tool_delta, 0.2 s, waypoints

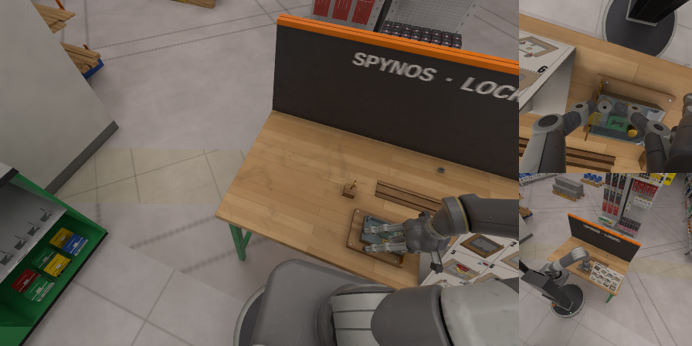R 472 809 225, 0 100 0, -99 0 17, 31, tips 0 -28 176, 30 125 157, 0 26 178, -30 124 157. Base. Head 17 58. Camera 1736, 0 84 54, 100 0 0

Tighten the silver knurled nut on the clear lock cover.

R500499502500500459492t500504500i500500500m500497500r500500500
